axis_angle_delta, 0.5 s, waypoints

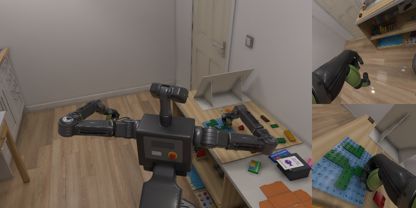R 467 -315 21, 1 1 -100, 85 53 1, 0, tips 18 39 103, 20 53 104, 6 44 73, -10 40 64, -21 39 58. L 278 423 92, 1 0 -100, -92 39 -1, 18, tips 17 -24 106, 17 -70 108, 7 -44 74, -10 -40 66, -21 -39 59. Base. Camera -1046 -244 1118, 82 23 -52, 24 -97 -5

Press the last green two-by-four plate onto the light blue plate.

right position: -0.1 0.1 -2.0; rotation: 0.32 0.95 0.01 0.6; gripper: 0.8; thumb: -0.1 -0.8 0.6; index: -0.2 1.2 0.6; middle: 0.0 0.0 0.2; ring: 0.0 0.0 0.1; little: 0.0 0.0 0.2
left position: 0.0 0.0 0.0; rotation: -0.01 -0.87 0.49 0.4; gripper: 1.8; thumb: 0.0 0.0 0.1; index: 0.0 0.0 0.0; middle: 0.0 0.0 0.0; ring: 0.0 0.0 0.0; little: 0.0 0.0 0.0
base: 0.0 0.0 0.0
